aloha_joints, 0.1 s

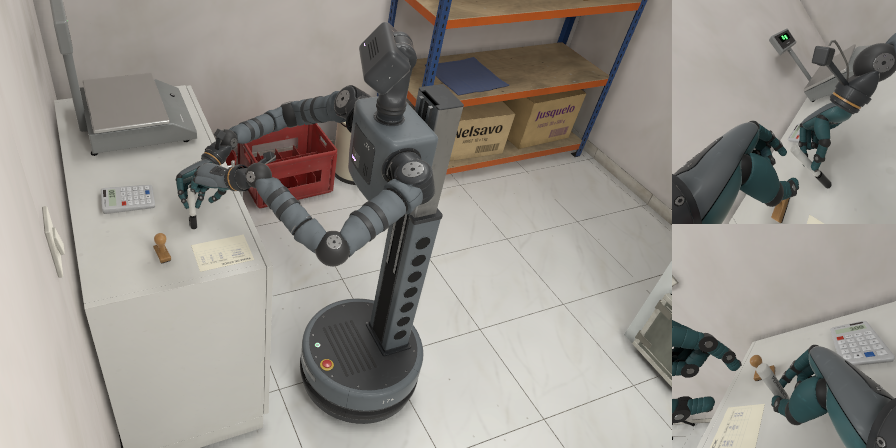R joints 35 52 -39 96 71 -31 56, 552 -140 901, 20 83 -53, 97 -23 0, 6, tips 15 30 124, 16 58 126, 7 45 65, -10 42 57, -21 41 52. L joints 72 23 -67 97 51 -50 26, 524 -90 974, 27 -30 -92, -61 68 -40, 22, tips 15 -21 124, 15 -73 125, 7 -44 74, -10 -40 66, -21 -39 59. Torso joints 675. Camera 770 1170 2011, -34 -67 -66, -92 38 9
[1.257, 0.397, -1.176, 1.693, 0.887, -0.873, 0.458, 0.23, 0.015, -0.021, 0.124, 0.015, -0.073, 0.125, 0.007, -0.044, 0.074, -0.010, -0.040, 0.066, -0.021, -0.039, 0.059, 0.606, 0.904, -0.679, 1.684, 1.247, -0.536, 0.982, 0.06, 0.015, 0.030, 0.124, 0.016, 0.058, 0.126, 0.007, 0.045, 0.065, -0.010, 0.042, 0.057, -0.021, 0.041, 0.052, 0.675]

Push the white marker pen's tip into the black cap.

[1.260, 0.336, -1.185, 1.625, 0.864, -0.859, 0.455, 0.23, 0.015, -0.021, 0.124, 0.015, -0.073, 0.125, 0.007, -0.044, 0.074, -0.010, -0.040, 0.066, -0.021, -0.039, 0.059, 0.599, 0.898, -0.682, 1.676, 1.246, -0.526, 0.973, 0.00, 0.016, 0.037, 0.123, 0.017, 0.051, 0.124, 0.007, 0.045, 0.065, -0.010, 0.042, 0.057, -0.021, 0.040, 0.053, 0.675]
